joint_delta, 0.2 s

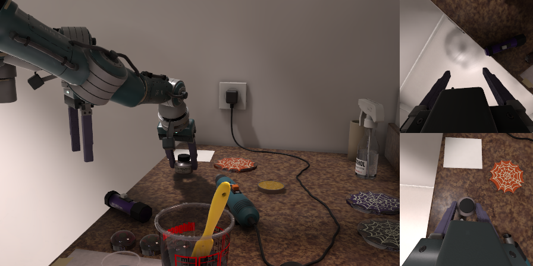R joints 56 4 -62 43 57 -51 -14, 495 -7 31, 35 36 -87, 71 -71 0, 46. L joints 66 8 -85 107 68 -98 96, 241 -14 106, 0 0 -100, 0 -100 0, 80. Torso joints 699. Camera 0 -880 359, 51 82 -24, 85 -53 0

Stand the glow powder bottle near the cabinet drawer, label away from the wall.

R497485503463506519477490
